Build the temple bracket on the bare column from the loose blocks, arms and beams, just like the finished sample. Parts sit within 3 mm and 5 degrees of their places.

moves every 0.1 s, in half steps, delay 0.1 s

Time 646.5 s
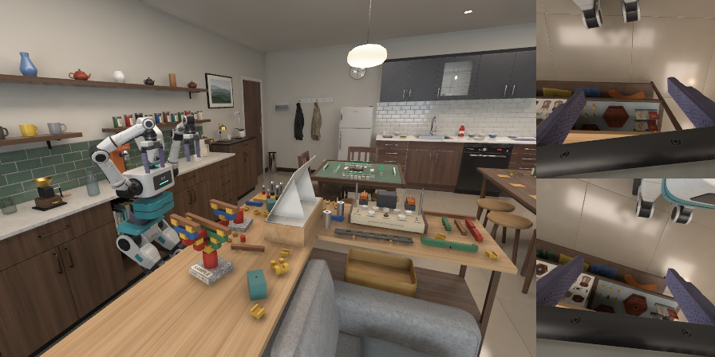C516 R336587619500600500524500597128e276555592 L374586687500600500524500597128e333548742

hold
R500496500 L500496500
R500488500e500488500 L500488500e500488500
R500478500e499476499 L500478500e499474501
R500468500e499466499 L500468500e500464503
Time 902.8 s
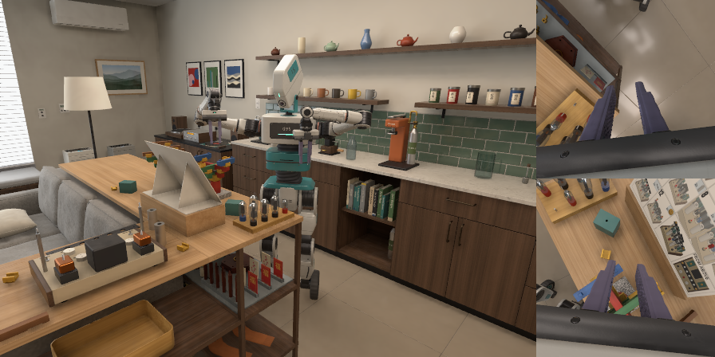C516 R437581688509591461402500478032e399557772 L554607689500600500598500522032e628550699

B487499566
B488499561
B489500556
B491500550
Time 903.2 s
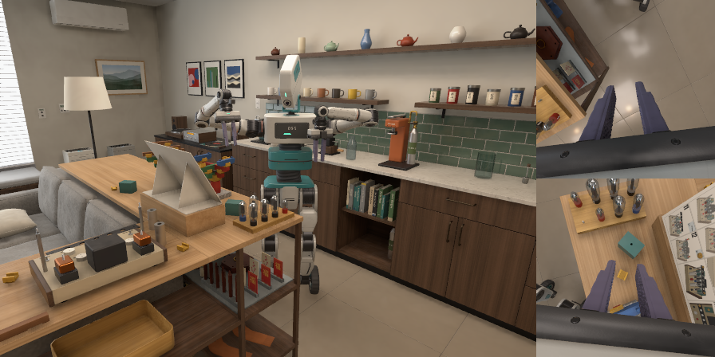C516 R458581676516591463408500460032e404557751 L573607700500600500591500541032e643550724

B492500543
R497500501 L498500499 B493500536
B494500528
B496500520
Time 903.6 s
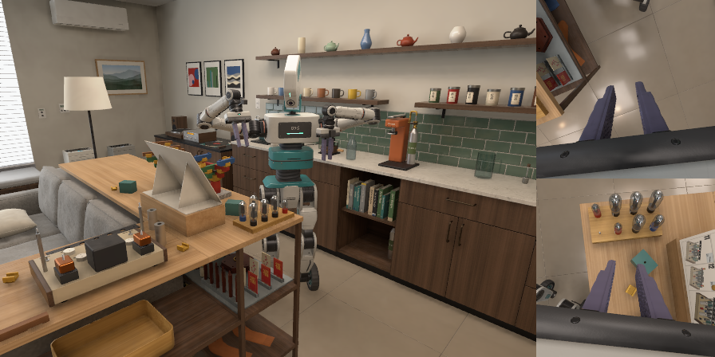C516 R471581671520591465414500449032e409557739 L583607708500600500586500551032e650550740

B498500512
R498504499 L498504499 B499500505
B495500506
B488500513
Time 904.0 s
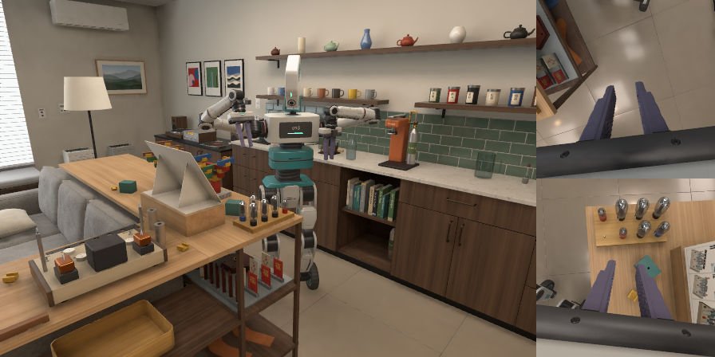C516 R474582670521591466415500447032e410557737 L585608711500600500585500553032e651551744

B480499523
R503494504 L503494504 B473499532
B466499541
B459498549
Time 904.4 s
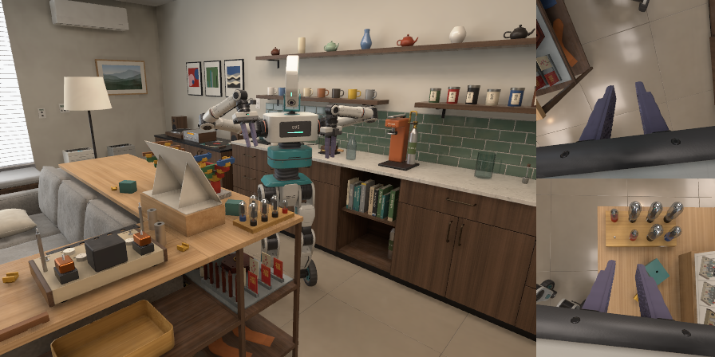C516 R484582676525591468421500439032e414557737 L590607727500600500579500561032e653550767

B453498555
R499498502 B448497561
L499500502 B444496567
B441496572
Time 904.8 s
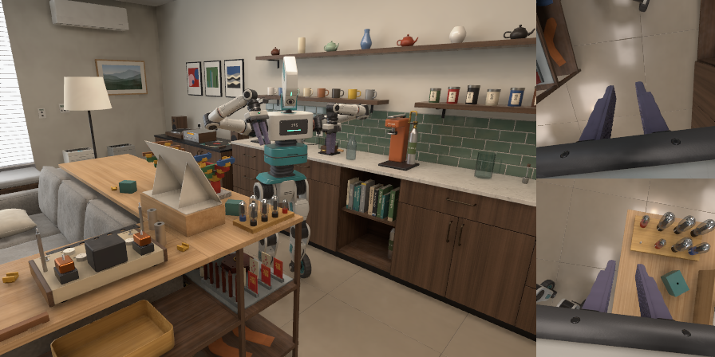C516 R498581689529591472431500427032e419557737 L595607756500600500568500573032e651550799

R499500502 L499500502 B438496575
B435495577
B434495578
R498500499 B434495579
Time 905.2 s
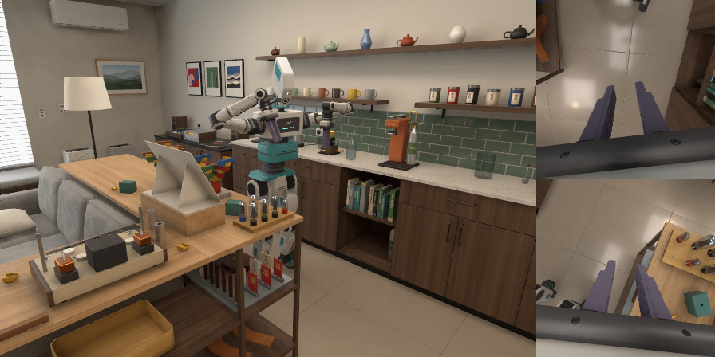C516 R516581710535591480450500413032e427557738 L594607798500600500549500587032e639550853

B435495578
B437496576
R498500499 B439496573
B442496569
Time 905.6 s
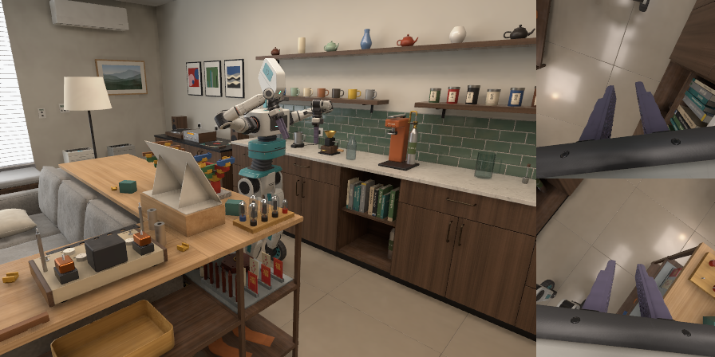C516 R529581739539591490475500403032e437557743 L581607845500600500524500597032e605550915

B447497564
B452497558
B457498551
R499500497 B463499544
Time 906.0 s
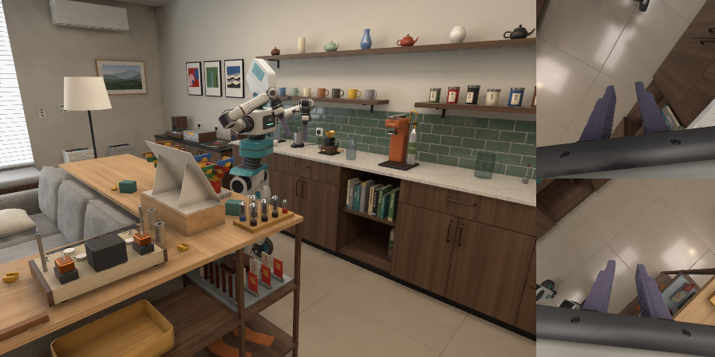C516 R533581760540591497494500400032e442557747 L565607873500600500506500600032e576550947

L501500498 B470499536
B478499527
R502502496 L502502496 B485500518
R500506496 L502504496 B493500509
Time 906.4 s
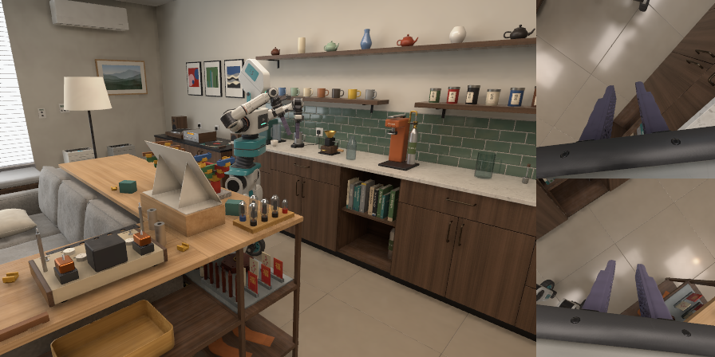C516 R533581770541591501502500400032e444557749 L555607886500600500497500600032e560550960

L501504498 B495500499
B486500488
B472501478
R490492502 L493492501 B459501469
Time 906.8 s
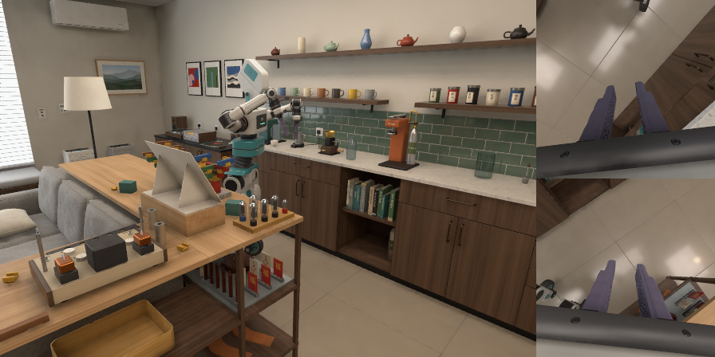C516 R525582769540592500499500400032e433557752 L550608885500600500500500600032e556551959

B450502461
L498498499 B444502456
B440503453
B440503453
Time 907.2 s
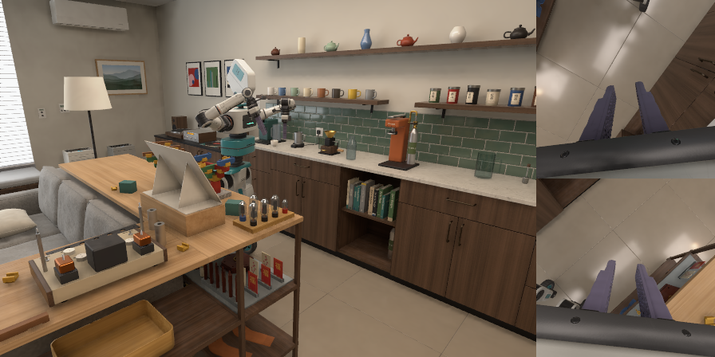C516 R485581771540591494486500401032e393557766 L526607882500600500514500599032e542550954

B445502456
B452501462
B462501470
B474501479
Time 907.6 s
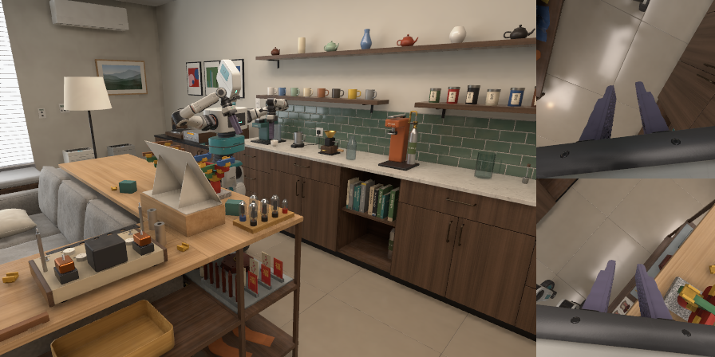C516 R450581777540591489474500403032e359557783 L504607882500600500525500597032e530550952

B487501489
R507506499 L504506500
hold
hold
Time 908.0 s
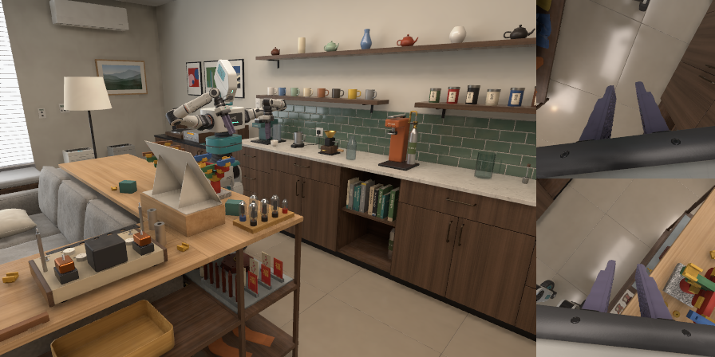C516 R446582779539591489472500404032e354557786 L501608883500600500527500596032e528551952

hold
hold
hold
hold
B495500498
